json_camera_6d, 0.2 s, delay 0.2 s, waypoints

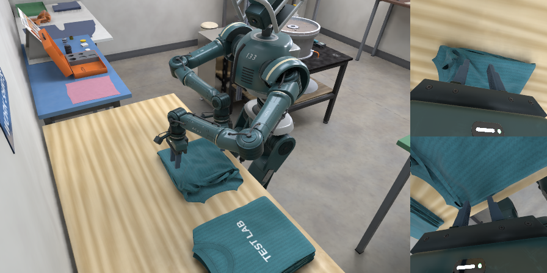R 75 41 1333, 4 88 47, -4 -47 88, 39. L -122 104 1239, -10 85 52, -44 -51 74, 41. Base. Camera 1751, 2 -79 -61
{"right": {"position": [0.075, 0.041, 1.333], "rotation": [-0.998, 0.059, -0.015, -0.041, -0.471, 0.881], "gripper": 0.039}, "left": {"position": [-0.122, 0.104, 1.239], "rotation": [-0.893, 0.155, -0.422, -0.439, -0.505, 0.743], "gripper": 0.041}, "base": [0.000, 0.000, 0.000]}

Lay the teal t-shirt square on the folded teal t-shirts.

{"right": {"position": [0.065, 0.024, 1.346], "rotation": [-0.976, -0.066, 0.207, 0.213, -0.469, 0.857], "gripper": 0.039}, "left": {"position": [-0.127, 0.088, 1.252], "rotation": [-0.892, 0.156, -0.424, -0.439, -0.518, 0.734], "gripper": 0.041}, "base": [0.000, 0.000, 0.000]}
